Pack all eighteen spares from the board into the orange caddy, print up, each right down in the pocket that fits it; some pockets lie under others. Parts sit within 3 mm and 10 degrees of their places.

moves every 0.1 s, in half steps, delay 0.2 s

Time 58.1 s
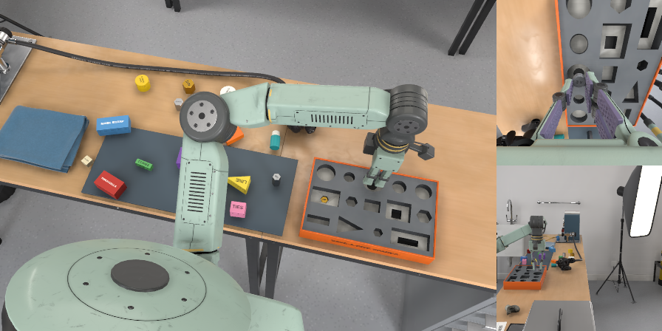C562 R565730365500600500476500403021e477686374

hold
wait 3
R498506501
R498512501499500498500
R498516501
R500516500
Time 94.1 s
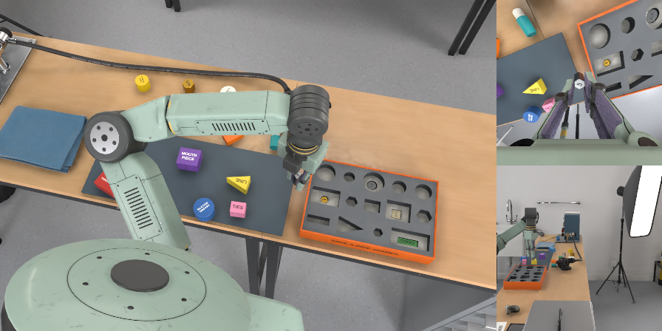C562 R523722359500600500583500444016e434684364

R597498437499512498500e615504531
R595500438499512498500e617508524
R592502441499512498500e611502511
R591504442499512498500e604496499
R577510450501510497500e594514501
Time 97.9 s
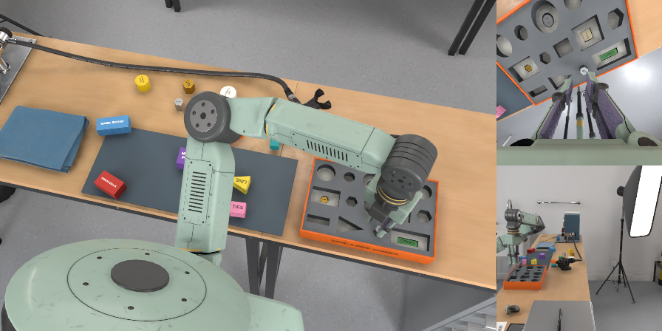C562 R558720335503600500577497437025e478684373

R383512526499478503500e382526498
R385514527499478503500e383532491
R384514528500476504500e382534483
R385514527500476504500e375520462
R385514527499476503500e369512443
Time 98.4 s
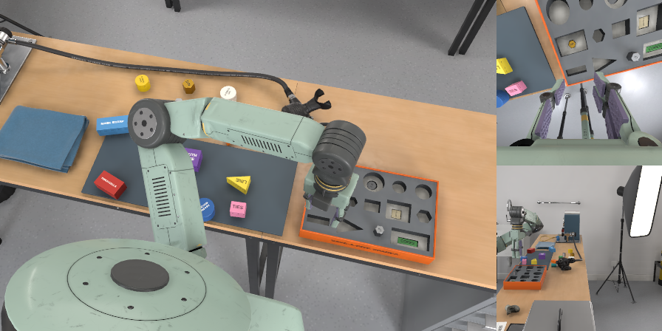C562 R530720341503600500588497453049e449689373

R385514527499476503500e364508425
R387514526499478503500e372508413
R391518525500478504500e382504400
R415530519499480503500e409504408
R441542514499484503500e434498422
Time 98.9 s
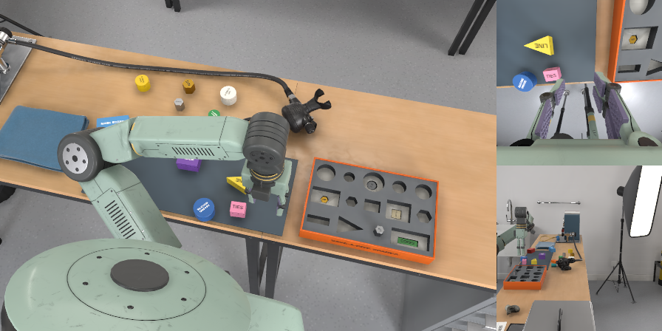C562 R501723348502600500596498473049e416693357

R471542508501492502500e464496450
R488530503e487500479
R498516501
hold
hold
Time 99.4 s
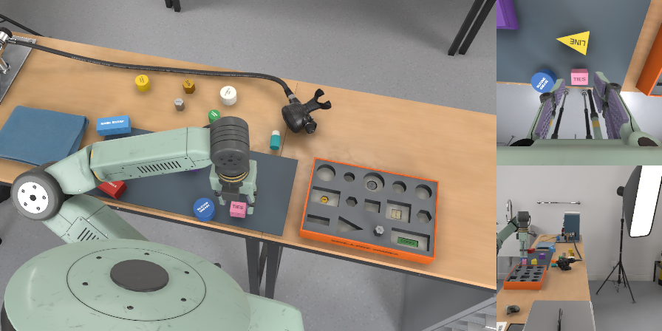C562 R488732351500600500599500484049e401694341

hold
hold
R502508499498498501500
R504518498
R504526498
R502528499
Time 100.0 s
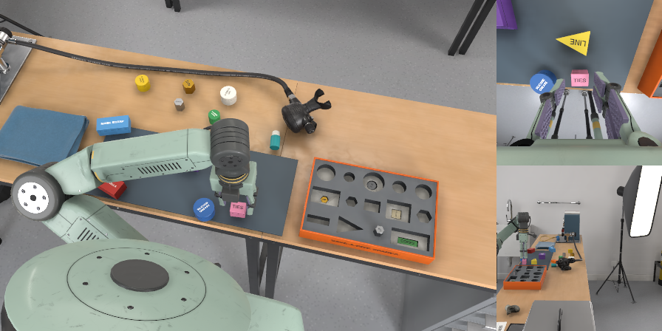C562 R488733351500600500599500484049e401694341

R500522500
R500514500
hold
hold
hold
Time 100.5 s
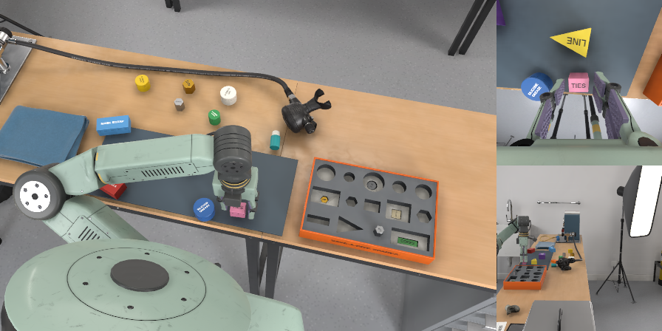C562 R488739351500600499599500484049e401696342

R500500500500498500476
hold
R500500500500500500500
hold
hold
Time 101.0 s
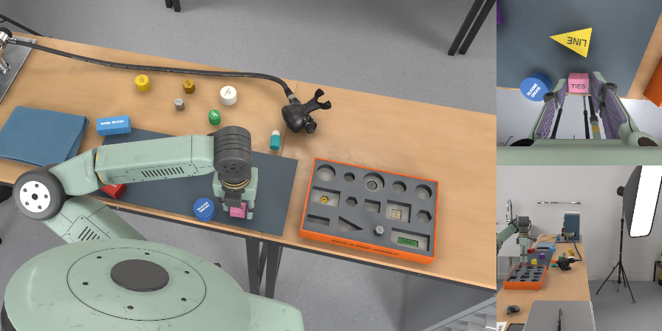C562 R488739351500600499599500485037e401696342

hold
hold
hold
R500496500500500500490
R500488500
R500478500
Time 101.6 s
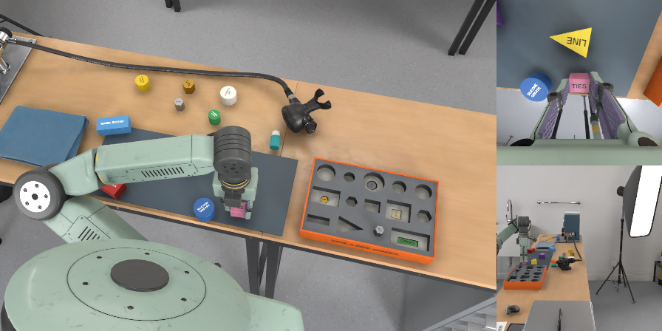C562 R489739351500600499599500485033e401696342

R500468500
R500468500
R500476500
R500486500
hold
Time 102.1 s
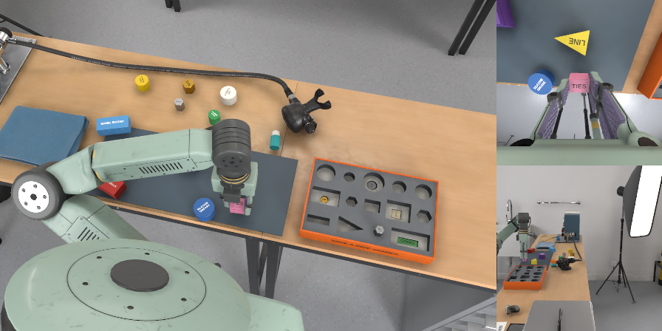C562 R488733351500600499599500485033e401694341

hold
hold
R507490501
R520480500
R549474499500502500500
R578474499500504500500
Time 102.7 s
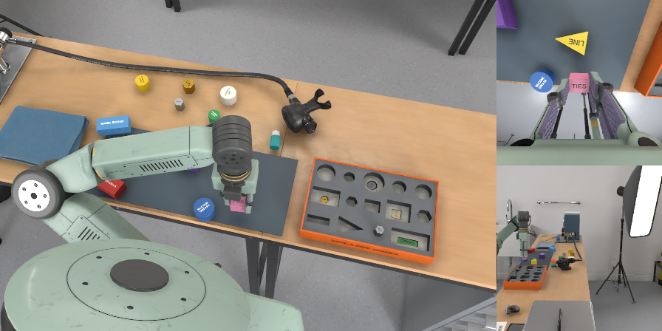C562 R489730351500600499599500485033e402692341

R600478499e592458568
R608484498502504499500e604480582
R612488498e616500590
R610490499501504497500e616498573
R612492498e619506565
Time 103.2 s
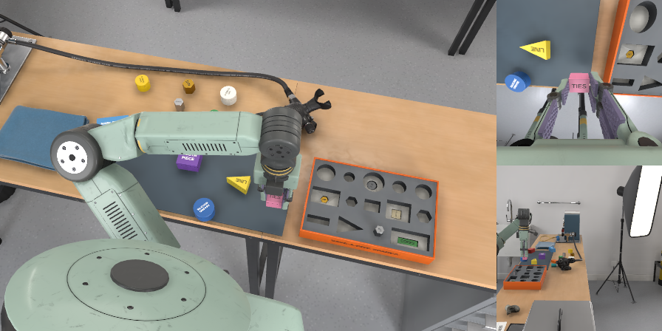C562 R512725351499600500598501482033e421683355

R610492499499504498500e620506551
R610494499e624516545
R611492501502504499500e620508532
R610496499e610496514
R608498498501504497500e603490502
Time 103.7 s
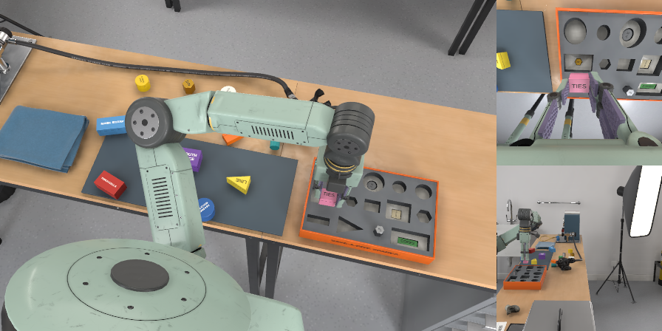C562 R540722350499600499598501479033e452683371

R592506498
R570512501501502497500
R540518502
R514520503
R501516502
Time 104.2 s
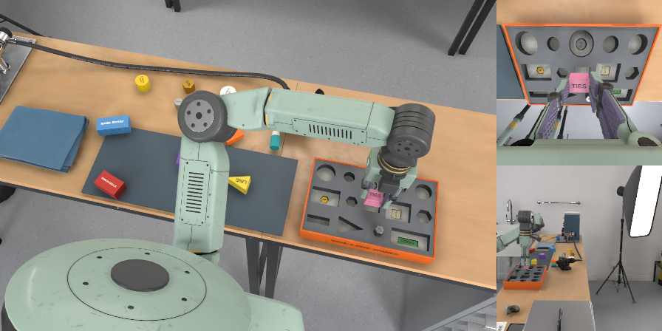C562 R563723350499600500597501477033e477682372

hold
R500502500
hold
hold
R499514498
R499526498
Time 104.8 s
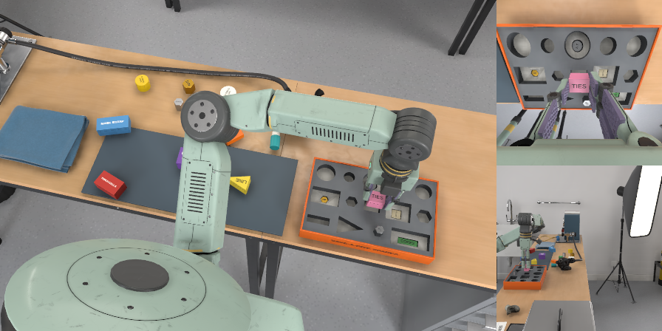C562 R564726350500600500597500477033e478683372

R498528501
R498522501
R500522500
R500522500
R500520500
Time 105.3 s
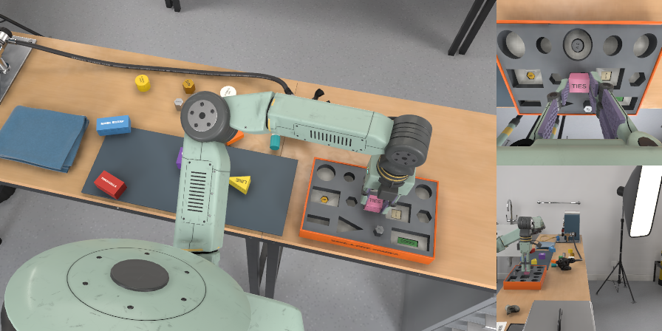C562 R563731350500600500597500477033e478685373

R500516500
hold
R500504500
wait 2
R500504500500500500515
R500504500500500500505
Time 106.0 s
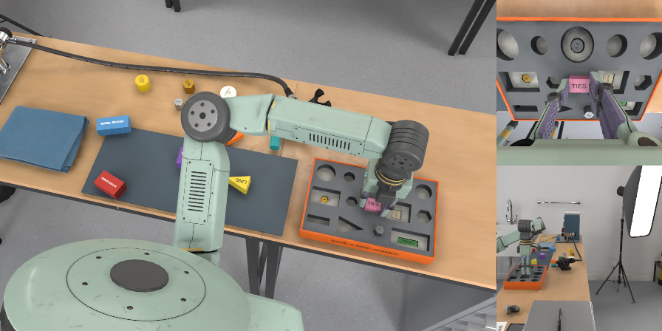C562 R563735350500600500597500477033e477687374

hold
hold
R500494500
R500480500
R500456500499498498500
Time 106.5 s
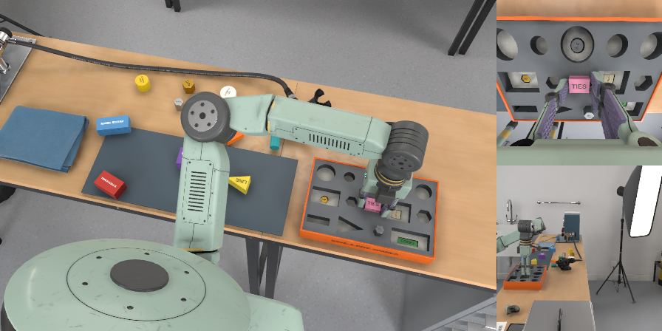C562 R563735350500600500597500477038e477687374

R498428501497496499500
R487412510496490500520e492474486
R474406520491484499500
R451430534488478498500
R430470549488478498500
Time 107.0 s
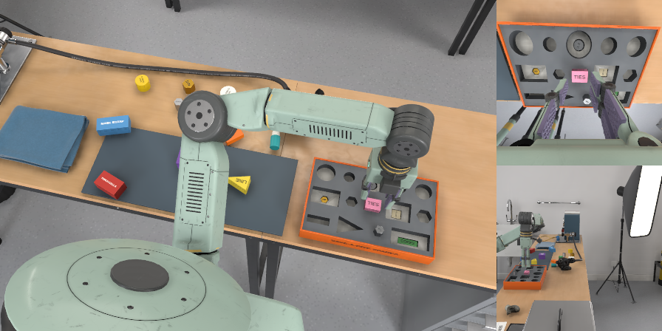C562 R563722351501600498598499480038e476682372

R415506560489480500500
R410520564489478500500
R411522562489478500500e408538504
R411524562491478499500e413540500
R411524562491480499500
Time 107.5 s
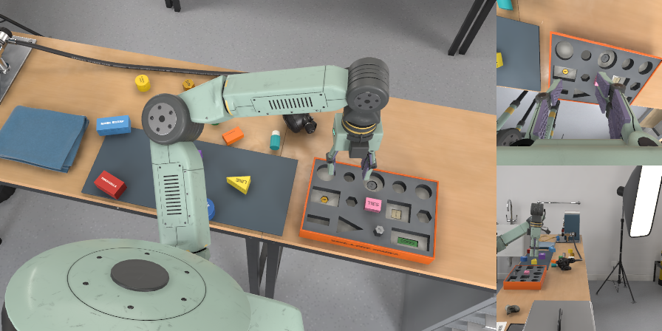C562 R545715363504599489600496499058e457684372

R411522562489480500500
R412522564489478500500
R412524564489478500500e428518474
R413524561489478500500e431504466
R411522562489478500500
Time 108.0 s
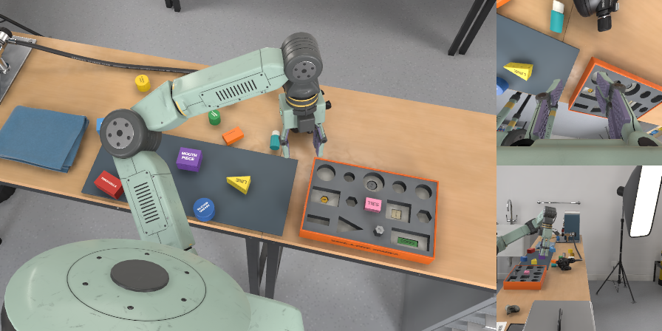C562 R522721379508598481598496519058e436694370

R412520564491480499500
R414522563491480499500e456498469
R413522561491480499500e461492469
R413522561492478501500
R423526554492482501500
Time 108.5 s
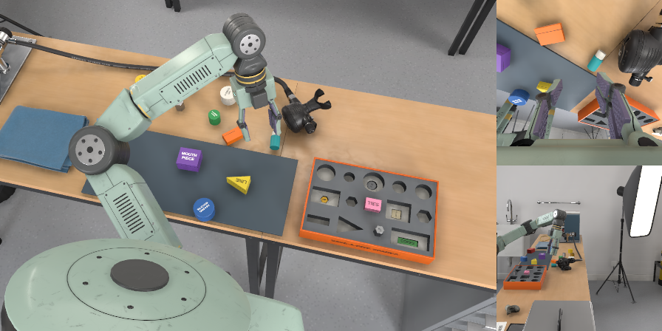C562 R499727395513596473593497537058e421697362

R442534542494486501500
R463534526497492499500e487504490
R485528511500496500500e493490490
R497518503e499484492
Re499496498
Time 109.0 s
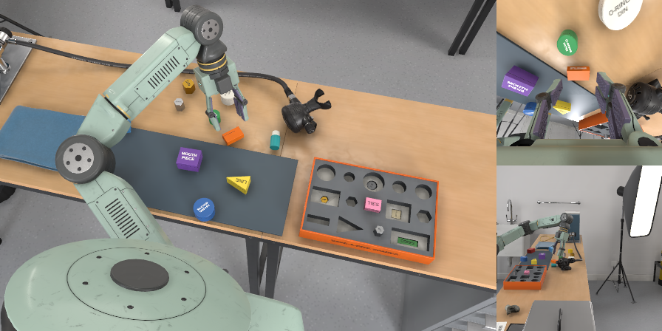C562 R482734407518593469587500550058e415699359

hold
hold
hold
hold
hold
hold
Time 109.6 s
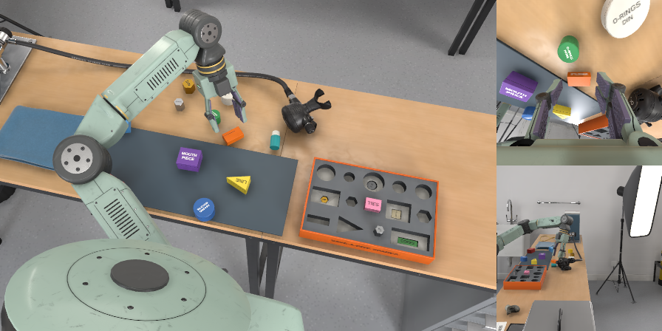C562 R482736407518594470586500550058e414698358

R502510495
R505520491500502500500
R506530489
R507530491
R505524491
R504516494
hold
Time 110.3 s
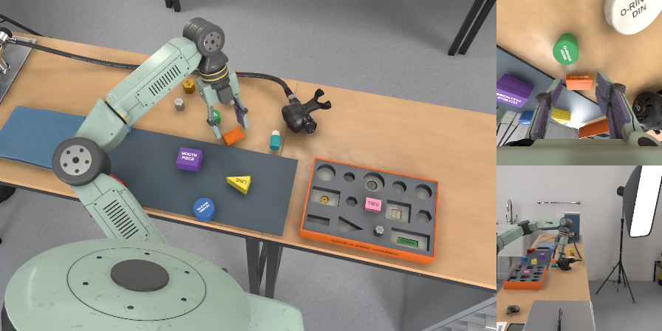C562 R483742405517594470587500549058e413700357

hold
R500500500
R500500500500500500481
hold
hold
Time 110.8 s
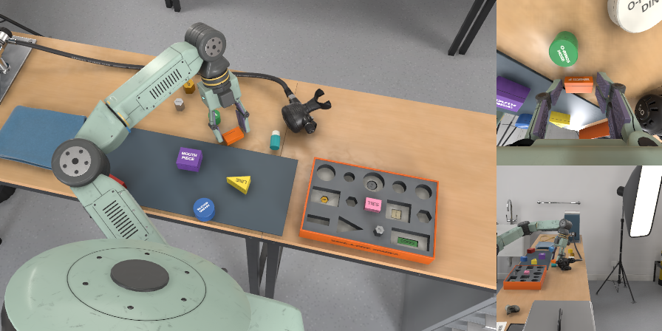C562 R483744405517594470587500549058e412701357

hold
hold
hold
R500494500
R500484500
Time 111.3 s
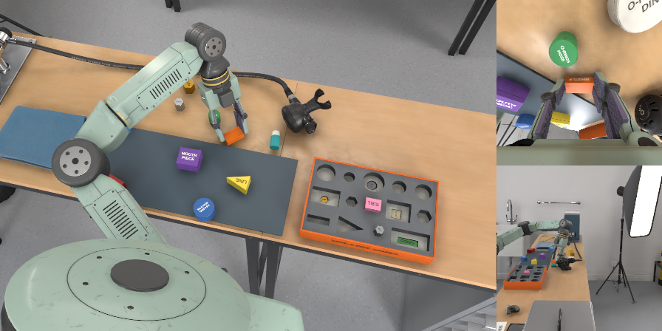C562 R483744405517594470587500549047e412701357

R500470500
R500458500
R500458500
R500468500
R500480500
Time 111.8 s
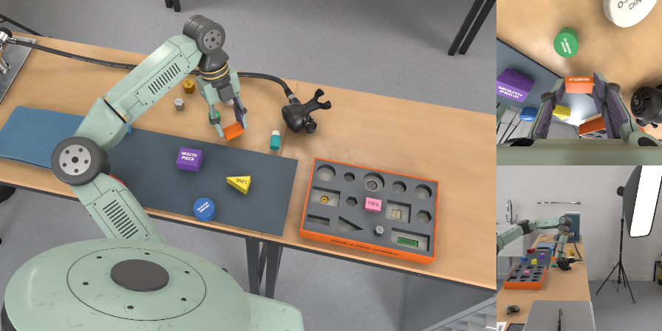C562 R483737405518594470587500550047e413698357

hold
hold
hold
R500490500
R500480500503500503500
R501474502516504506500
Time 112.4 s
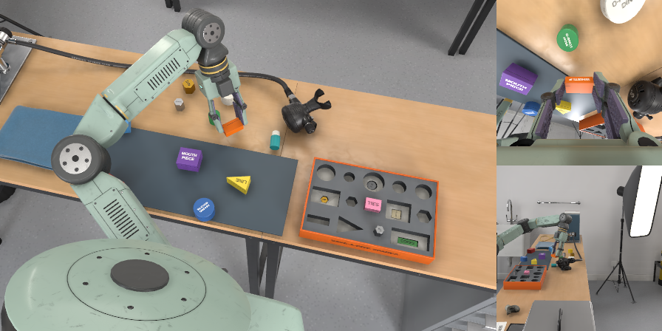C562 R483734405517594470587500549047e414696357

R501474502529506512500
R501474502536506513500
R499474503536506513500
R502474504536508513500
R503474503537508515500e494480481
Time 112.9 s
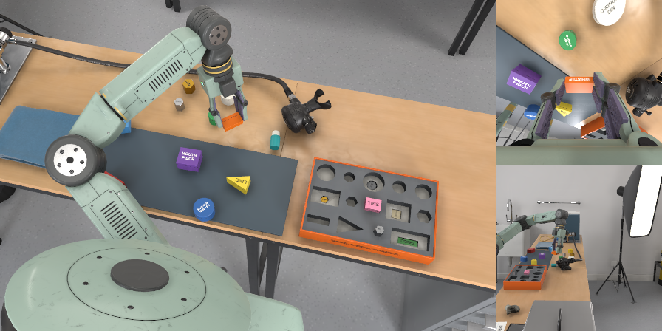C562 R483728405510598485588498547047e414689353

R505474502537506515500e493496490
R503474503536506513500e493496490
R506474504534508514500e496500495
R508474503535508516500e497500499
R510476502537506515500e499492494
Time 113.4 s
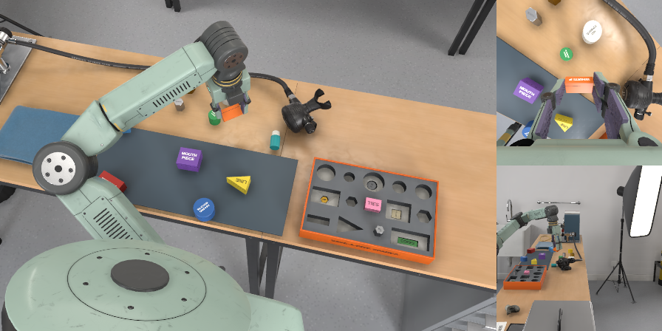C562 R484721406498598517592495540047e412685348

R510476504536506513500e501482487
R512476503536508513500e502498499
R514476503537508515500e505504507
R517480504537506515500
R520484502537506515500
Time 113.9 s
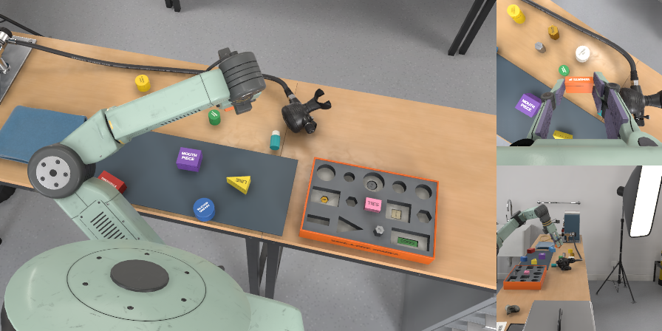C562 R487715407488587548594496532047e412683347

R520498500534508514500e507504512
R516512502534508514500e505520522
R512524503528506510500e504516516
R509532501521504508500e505504507
R506554499510502504500
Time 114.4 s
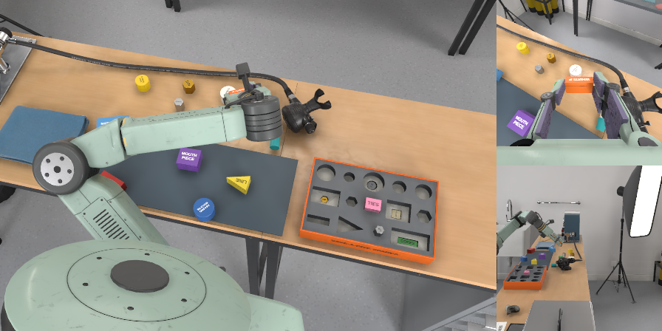C562 R491713407482566573597499526047e414683349

R502576499
R500584500
R500574500
R500554500
R500536500
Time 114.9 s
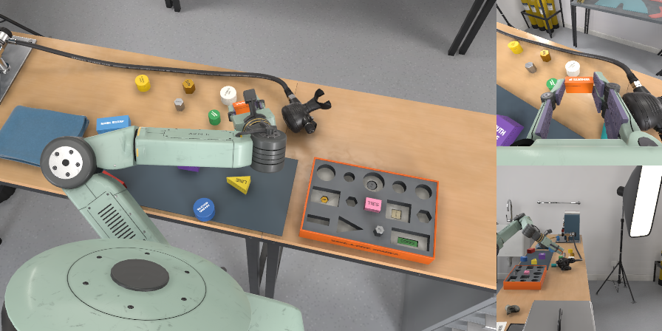C562 R492728407480557580597500524047e414687352

R499514498
hold
R500500500
hold
hold
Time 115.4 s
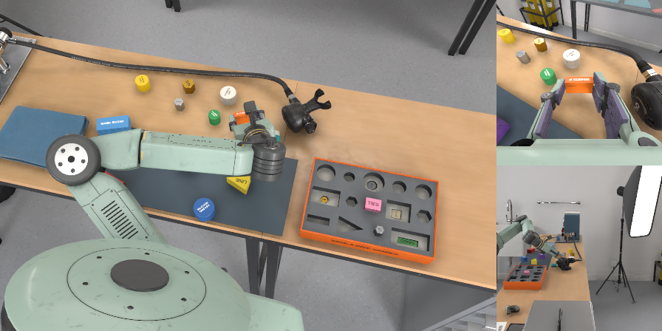C562 R492736407480558579597500524047e415690354

hold
R500500500
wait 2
R500508500
R500516500
R500522500
R500522500
R500522500
R500518500
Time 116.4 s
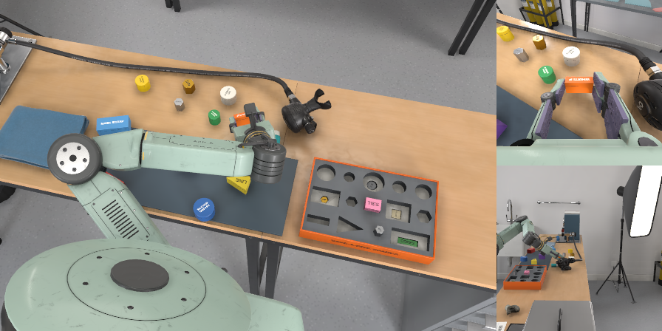C562 R492739407480558579597500524047e415691355

R499510498
R499504498500500500514
R500500500500500500511
hold
hold
